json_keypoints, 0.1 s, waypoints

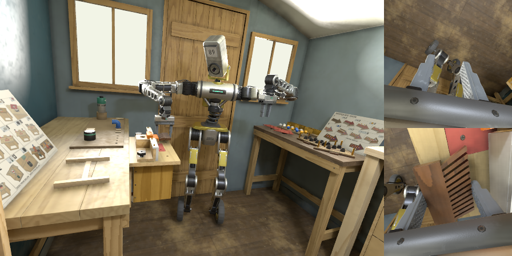R 373 -331 914, 0 0 -100, 30 -95 0, 69. L 337 270 1092, 1 0 -100, 51 -86 1, 42. Base. Camera 1449 -204 1251, -97 3 -25, 1 100 10
{"right": {"points": [372.9, -331.4, 1034.3, 360.0, -288.6, 914.5, 386.6, -373.2, 914.2]}, "left": {"points": [335.8, 270.1, 1212.3, 352.3, 243.3, 1092.5, 321.0, 296.4, 1092.2]}, "base": [0.0, 0.0, 0.000]}

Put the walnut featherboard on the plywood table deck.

{"right": {"points": [375.1, -335.9, 1031.6, 363.0, -298.3, 911.6, 386.6, -373.5, 911.6]}, "left": {"points": [336.8, 270.9, 1212.4, 352.1, 244.2, 1092.4, 320.8, 297.3, 1092.5]}}
